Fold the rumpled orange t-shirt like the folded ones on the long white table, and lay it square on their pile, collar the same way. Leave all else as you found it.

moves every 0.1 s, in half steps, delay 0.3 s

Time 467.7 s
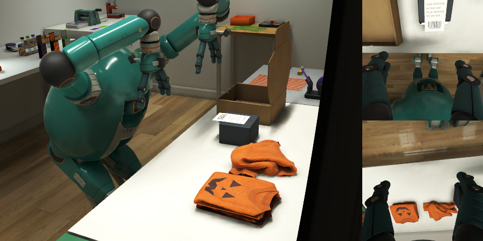C522 R470604559500600500549500587126t500425646i512574647m488574647e412568516 L516592612500600499451499413126t500575645i512426647m488426647e530556682

hold
B501498500
B502494500
B505489500
B507483500
B509478500
B511474500
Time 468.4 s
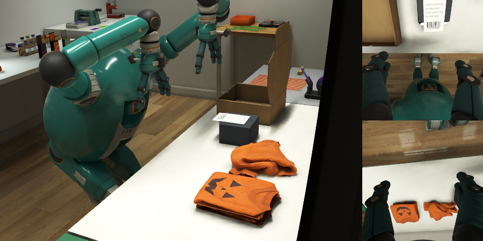C522 R469604556500600500549500587126t500425646i512574647m488574647e412568513 L515592610500600499451499413126t500575645i512426647m488426647e530556679

B512471500
B513468500
B514466500
B515465500
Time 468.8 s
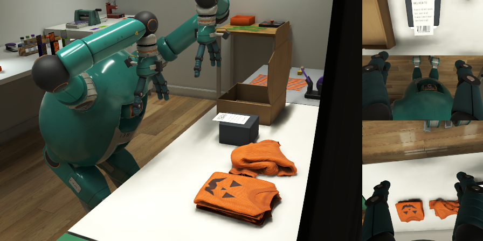C522 R468604544500600500549500587126t500425646i512574647m488574647e410568501 L514592597500600499451499413126t500575645i512426647m488426647e528556668

B515465500
B514466500
B513468500
B513471500
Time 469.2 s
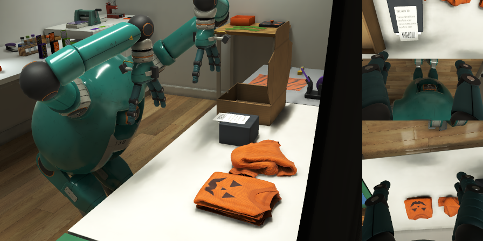C522 R466604527500600500549500587126t500425646i512574647m488574647e409568485 L512592580500600499451499413126t500575645i512426647m488426647e526556651

B511474500
B509478500
B507483500
B505489500
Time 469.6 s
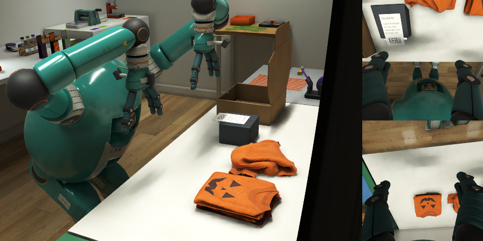C522 R464604513500600500549500587126t500425646i512574647m488574647e407568470 L511593566500600499451499413126t500575645i512426647m488426647e525556637

B502494500
hold
hold
hold
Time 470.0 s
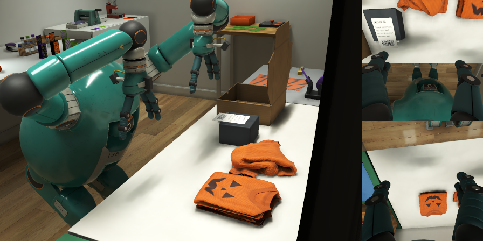C522 R464604507500600500549499587126t500425646i512574647m488574647e406568464 L510593560500600499451499413126t500575645i512426647m488426647e524556630

hold
hold
hold
hold
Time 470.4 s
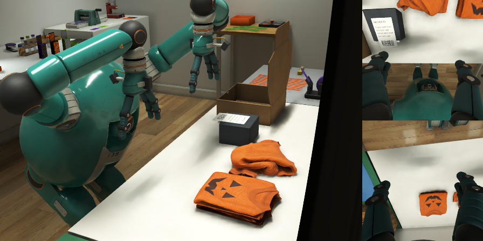C522 R464604507500600500549500587126t500425646i512574647m488574647e406568465 L510592560500600499451499413126t500575645i512426647m488426647e524556631

R517504501499496498500t500502501i500498501m500498501 L513508497500484500500t500497501i500502501m500502501
R531508503499490496500t500509503i500493502m500493502 L527516495500468500500t500490504i500508503m500508503
R538510502499488496500t500504501i500498501m500498501 L535520494500464500500t500495500i500505500m500505500
R538510502499488496500t500510503i500493502m500493502 L532520494500464500500
R537508503499488496500t500498498i500500499m500500499 L530518493500462500500t500501498i500501498m500501498
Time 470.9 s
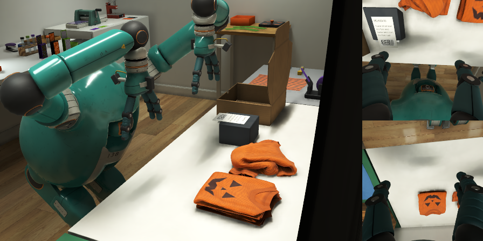C522 R467605508502600500546499589126t500428647i512571648m488571648e409568465 L512594560500600499462499407126t500572647i512428648m488428648e524557631

R537508503499490496500t500499497i500499498m500499498 L530518493500462500500t500498499i500502499m500502499
R537510503499490496500t500498497i500500498m500500498 L532518494500464500500t500497499i500504499m500504499
R537510503499488496500t500503499i500498499m500498499 L532520494500464500500t500496500i500505500m500505500
R537508503499488496500t500504500i500496500m500496500 L532520494499464498500t500496500i500505500m500505500e500500500
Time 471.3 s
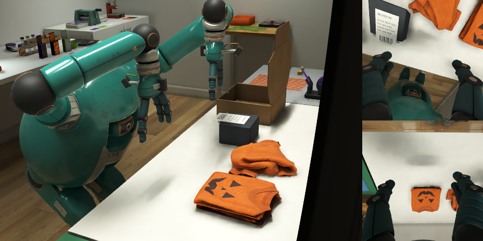C522 R475607508505600499538499593119t500432647i512568648m488568648e415568466 L519598558499600499490499400118t500569646i512433647m488433647e526558631

R537508503499490496500t500505500i500496500m500496500 L529518494500464497500i500505500m500505500
R535508502499490496500i500496500m500496500 L530516495502464499500t500497500i500504500m500504500
R535510502499488496500t500502500i500496500m500496500e519496507 L532518494500464500500t500497500i500505500m500505500
R537510503499488496500t500502500i500496500m500496500 L532520494500462500500t500497500i500504500m500504500
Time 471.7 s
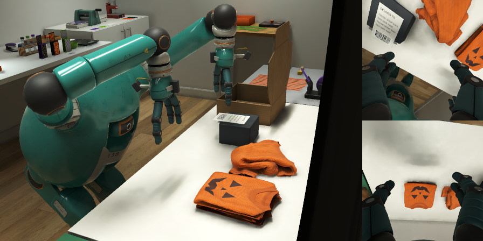C522 R484609509508600499530499595111t500436646i512564647m488564647e421569467 L527603557500600499518499402107t500563646i512439647m488439647e526559630

R537508503498490494500t500506500i500496500m500496500 L530520493500462500500t500496500i500505500m500505500
R537510503499490496500t500503500i500496500m500496500 L530520493500464500500i500504500m500504500
R537510503499488496500t500506500i500496500m500496500 L530518493499464498500t500493500i500505500m500505500
R537508503499488496500t500502500i500496500m500496500 L532518494499464498500t500495501i500505501m500505501
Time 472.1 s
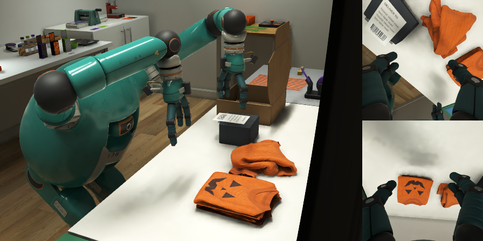C522 R492611509511599499521499598102t500440646i512559647m488559647e426569468 L534607556500600500546500411098t500560646i512444646m488444646e527561629

R535508502499490496500t500506500i500496500m500496500 L530518495500464500500t500486500i500512500m500512500
R535510502499490496500t500507500i500496500m500496500 L530518493500464500500t500498499i500504500m500504500
R537510503499488496500t500506500i500496500m500496500 L530518493500464500500t500496499i500504500m500504500
R537508503498488494500t500506500i500496500m500496500 L532520494500464500500t500501500e499502490
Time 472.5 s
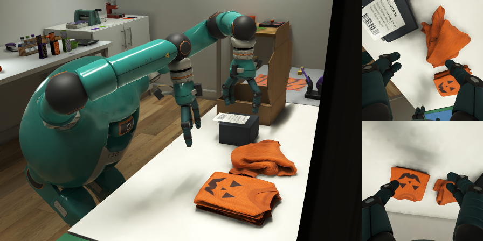C522 R500613510514599499513499599093t500445646i512554647m488554647e431570470 L540611554500600500569500427083t500551646i512452647m488452647e528563627

R537508503499488493500i500496500m500496500 L532520494500464500500t500498500i500504500m500504500
R537510503499490496500t500505500i500496500m500496500 L530518493502464499500t500496500
R537510503499490496500i500496500m500496500 L532520494502462499500t500495500i500505500m500505500
R537510503499488496500t500500499i500495500m500495500 L532518494499464498500t500496500
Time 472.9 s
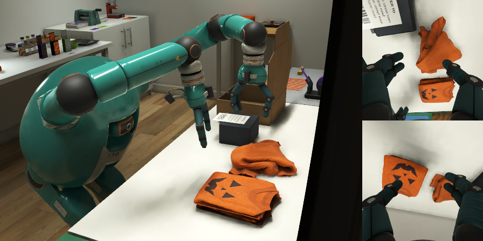C522 R508615511518598500504500600081t500452646i512550647m488550647e436572471 L547615553500600500586500449076t500549646i512456647m488456647e528564625

R535508502499488496500t500504500i500495500m500495500 L532518494499464498500t500493500i500505500m500505500
R535508502499488496500t500506500i500495500m500495500 L530518493500464500500t500496500
R537510503499490496500i500495500m500495500e517500511 L530518493500464500500t500495500i500505500m500505500
R537510503499490496500t500504500i500495500m500495500 L532520494500464500500t500495500i500504500m500504500
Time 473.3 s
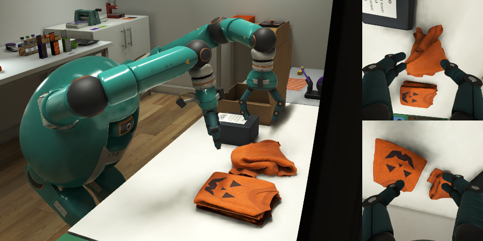C522 R517617512521598501495500600073t500455645i512545647m488545647e442574473 L555619552500600500597500476065t500543646i512461647m488461647e529566621

R537508503499488496500t500505500i500495500m500495500 L532518494500462500500t500495500i500505500m500505500
R535510502499488496500t500505500i500495500m500495500 L530518493502462499500t500495500i500505500m500505500
R533510501499490496500t500504500i500495500m500495500 L527518495500466497500t500498500i500502500m500502500
R521504500499494496500t500503500i500497500m500497500 L516512497499480498500t500491498i500507498m500507498
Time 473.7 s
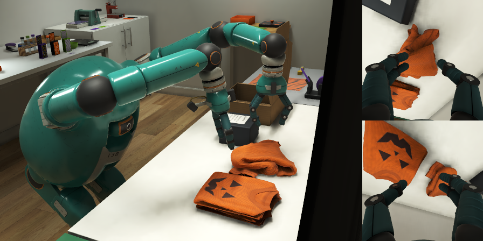C522 R525619512523597502486501599060t500462645i512539647m488539647e446574476 L562623550499600500600501504054t500537646i512466647m488466647e529570617

Rt500510498i500492499m500492499 Lt500497500i500501500m500501500
Rt500501500i500498500m500498500 L500498500t500494499i500504499m500504499
Lt500502501i500498501m500498501
L501502502
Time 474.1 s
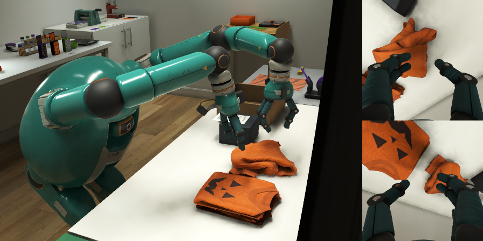C522 R530620512526597503481502598049t500468645i512534647m488534647e449576477 L565626550500600500598500521042t500530645i512471646m488471646e529571615

L503514503499500508500
Rt500499500 L503524503497500515500t500501500i500499500m500499500
L503528503497500518500
L501528504497500518500
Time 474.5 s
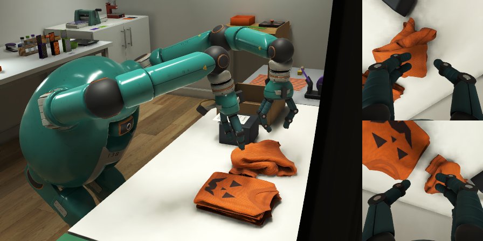C522 R530620512526597503482502598049t500467645i512533647m488533647e449576477 L566627550498600500598502520045t500532646i512470647m488470647e530573614

L500526503496500517500
L501526502496500517500
L501526502498500513500
L498524501
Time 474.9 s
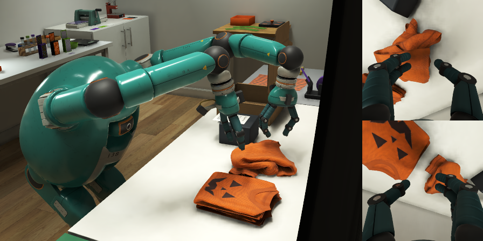C522 R530620512526597503482502598050t500466645i512533647m488533647e449576477 L566633550484599497597516520046t500532646i512469647m488469647e532579613

L498520501500500503500
L500518500500500503500
L500520500500500503500
L500520500500500503500
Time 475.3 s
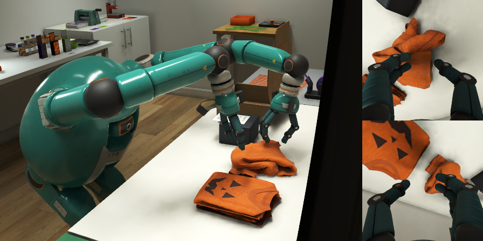C522 R530620512526597503482502598050t500466645i512533647m488533647e449576477 L565638551478597496595523520046t500532646i512469647m488469647e533583612

L499518498498500504500
L497516497
L497510500
hold
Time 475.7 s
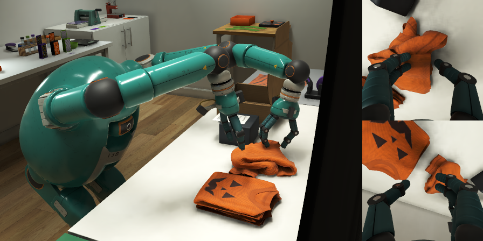C522 R530620512526597503482502598050t500466645i512533647m488533647e449576477 L565642551475597495595525520046t500532646i512469647m488469647e533586612

hold
hold
hold
hold
hold
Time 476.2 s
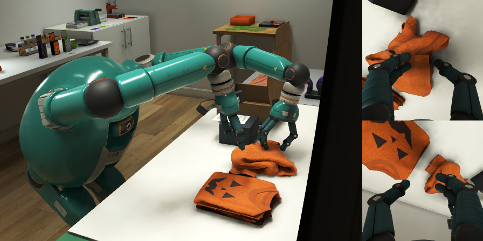C522 R530620512526597503482502598050t500466645i512533647m488533647e449576477 L565644551475597495595525520046t500532646i512469647m488469647e533586612

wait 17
L500502500t500498500i500502500m500502500
L500504500t500496499i500503499m500503499
L500506500t500497500i500503500m500503500
Lt500493498i500506499m500506499
L500502500t500485496i500512498m500512498
Lt500498500i500502500m500502500
L500502500t500491499i500507499m500507499
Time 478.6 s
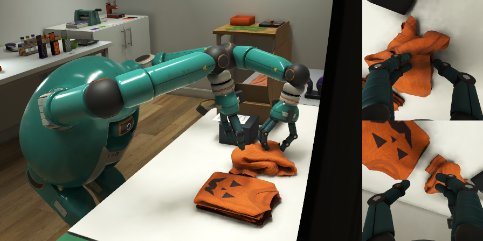C522 R530620512526597503482502598050t500466645i512533647m488533647e449576477 L565645550475597495595525520040t500529645i512472646m488472646e534587612

Lt500485496i500512497m500512497
Lt500483494i500514496m500514496
L500502500t500487495i500513497m500513497
Lt500495499i500506499m500507499
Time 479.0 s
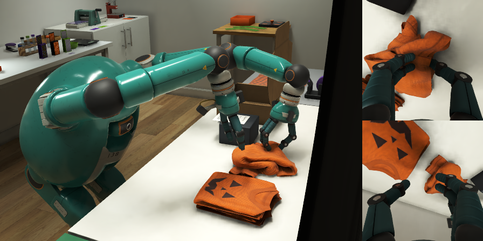C522 R530620512526597503482502598050t500466645i512533647m488533647e449576477 L565645550475597495595525520022t500518643i512480645m488479645e534587612

Lt500498501i500504500m500504500
hold
L500502500t500495499i500505499m500505499
Lt500492497i500508498m500508498
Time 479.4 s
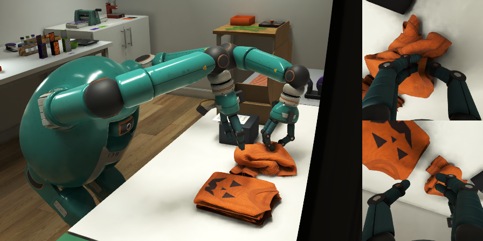C522 R530620512526597503482502598050t500466645i512533647m488533647e449576477 L565645550475597495595525520002t500508641i512490644m488489644e534587612

Lt500489495i500510496m500511496
Lt500482490i500516493m500517493
L501502502t500480489i500518492m500518492
Lt500479487i500519491m500519491
L500502500t500478487i500519491m500520490
Li500520490
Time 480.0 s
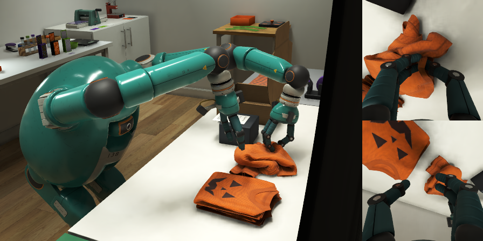C522 R530620512526597503482502598050t500466645i512533647m488533647e449576477 L565645551475597495595525520000t500507642i512491645m488490645e534587612

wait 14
L500490500500500497500
L500480500500500494500
L500474503502500493500
L500474503502500493500
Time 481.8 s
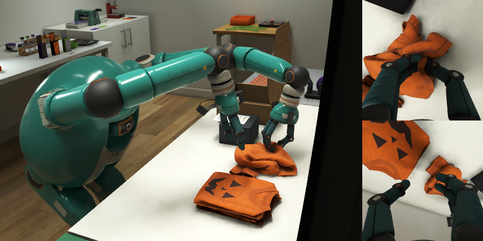C522 R530620512526597503482502598050t500466645i512533647m488533647e449576477 L565646551475597495595525520000t500507642i512491645m488490645e534587613

L498474501502500493500
L498472501502500493500
L498472504502502493500
L498470504501504492500e494472508
